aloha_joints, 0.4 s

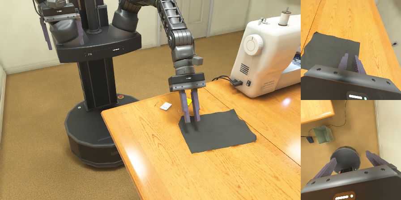R joints -13 -6 0 123 -21 69 22, 374 -196 192, 0 0 -100, 0 -100 0, 110. L joints -5 68 -1 45 -22 32 1, 839 105 47, 61 -13 -79, -21 -98 0, 22. Torso joints 464. Camera 1330 -266 541, -75 34 -57, 42 91 -1
[-0.096, 1.190, -0.013, 0.786, -0.376, 0.551, 0.023, 0.20, -0.221, -0.099, 0.006, 2.142, -0.365, 1.204, 0.378, 1.00, 0.464]

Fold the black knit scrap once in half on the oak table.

[-0.157, 1.186, -0.118, 0.945, -0.411, 0.249, 0.153, 0.20, -0.221, -0.098, 0.006, 2.143, -0.366, 1.203, 0.378, 1.00, 0.464]
